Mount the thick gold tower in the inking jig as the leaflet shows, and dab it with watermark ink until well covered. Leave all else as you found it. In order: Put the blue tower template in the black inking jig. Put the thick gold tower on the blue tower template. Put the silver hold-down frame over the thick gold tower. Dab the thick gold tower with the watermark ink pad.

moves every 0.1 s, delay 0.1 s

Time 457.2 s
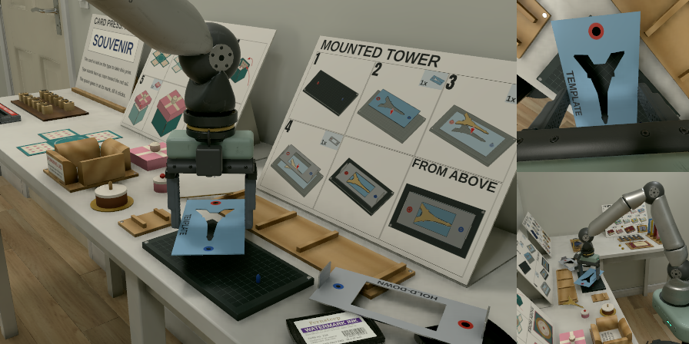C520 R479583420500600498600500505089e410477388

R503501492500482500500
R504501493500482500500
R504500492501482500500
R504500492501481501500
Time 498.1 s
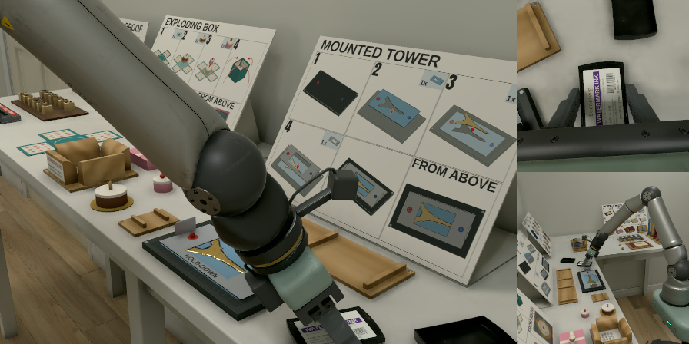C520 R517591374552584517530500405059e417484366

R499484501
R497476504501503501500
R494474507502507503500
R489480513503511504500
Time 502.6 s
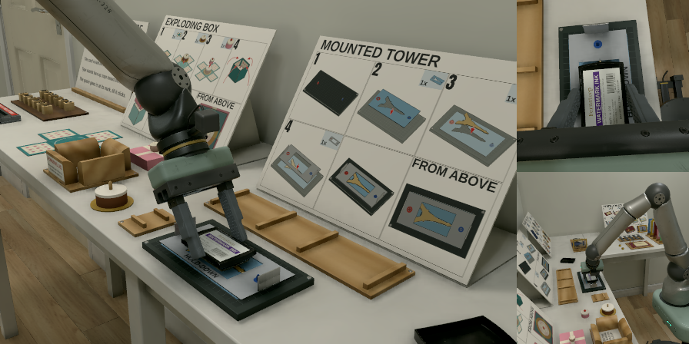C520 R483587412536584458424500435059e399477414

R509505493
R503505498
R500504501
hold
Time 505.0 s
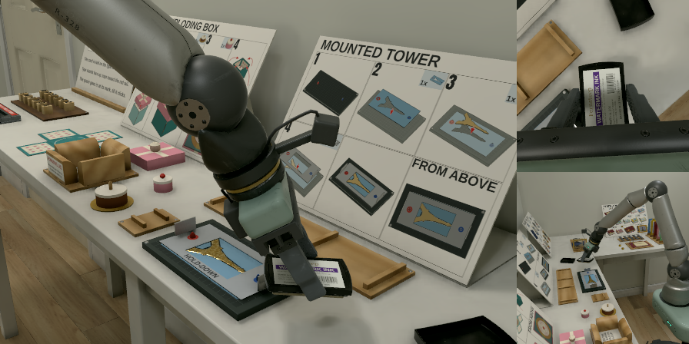C520 R511579381548587510507508401059e408477380

R514510483496484494500
R509517489497489496500
R504523494498495498500
R502521499499498499500
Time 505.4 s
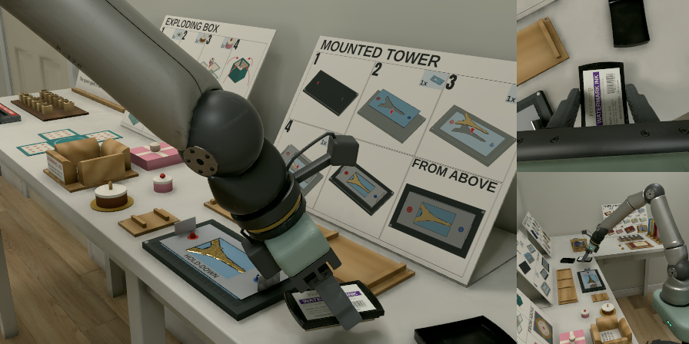C520 R517584374552584517529501404059e413481369

R500516499
R499509500
hold
hold
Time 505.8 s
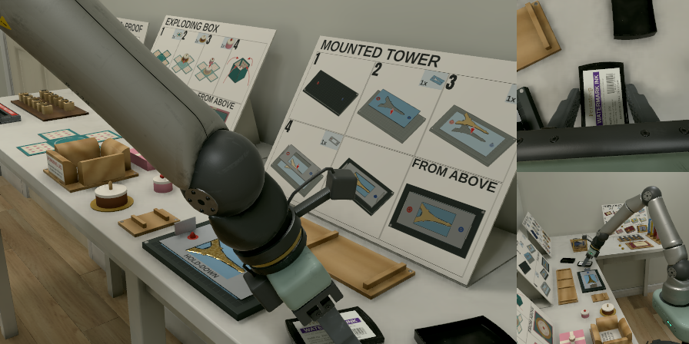C520 R517591374552584517531500405059e417484366

hold
R500500500500500500521
hold
hold
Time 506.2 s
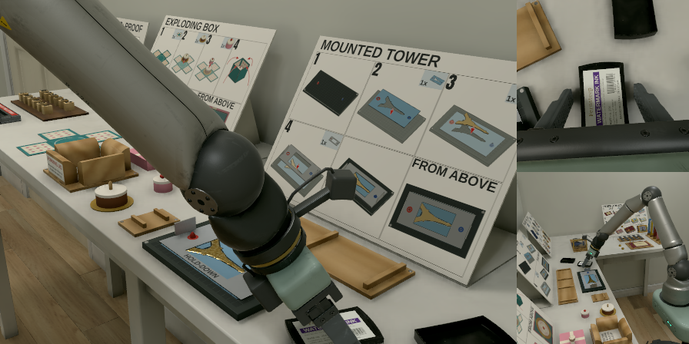C520 R517591374552584517531500405080e417484366

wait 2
R497495499
R494489498500500500503
R489481497
R487474495500500500511
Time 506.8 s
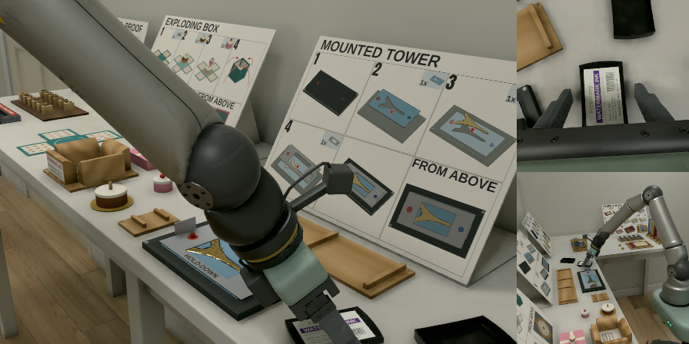C520 R516589373552584517531500405083e415483366

R487467495
R490464496500500500511
R492465498
R493468498500500500505
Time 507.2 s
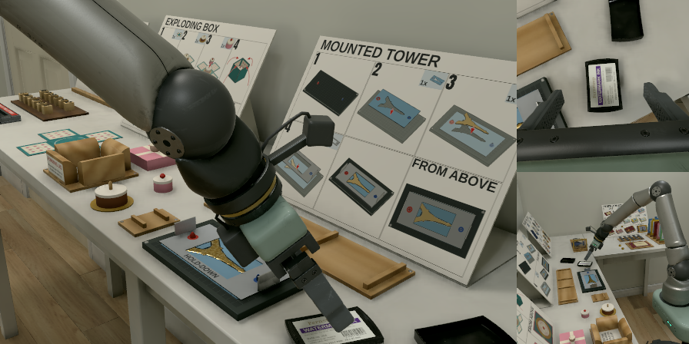C520 R510575372553583517531500405105e404477371

R495477498
R497486499
R499493499
hold
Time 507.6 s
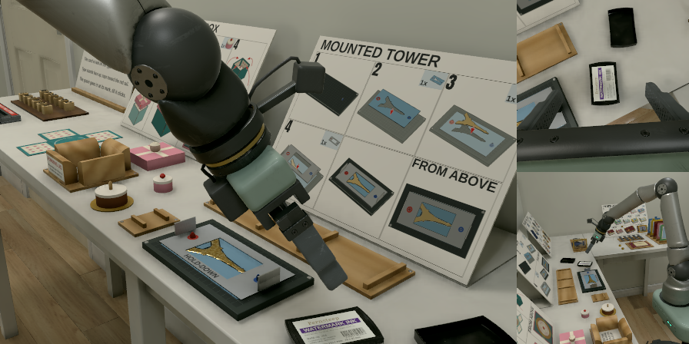C520 R508564371553583517531500405110e398474375

R500500500
hold
hold
hold
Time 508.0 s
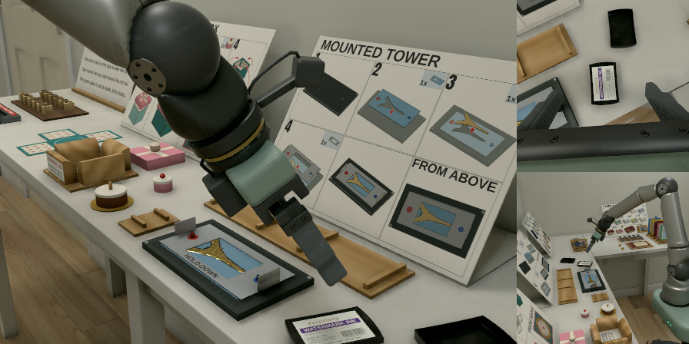C520 R508564371553583517531500405110e398474375

hold
hold
hold
hold
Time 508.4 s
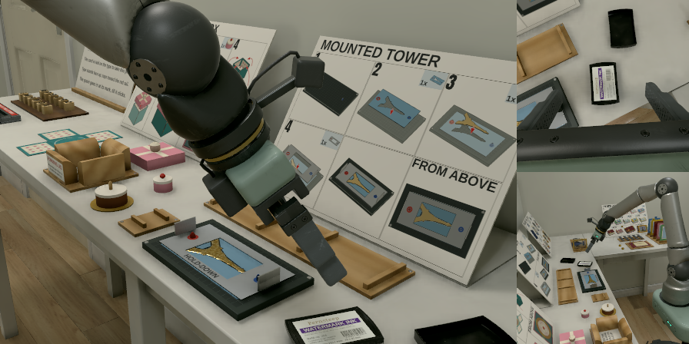C520 R508564371553583517531500405110e398474375

done
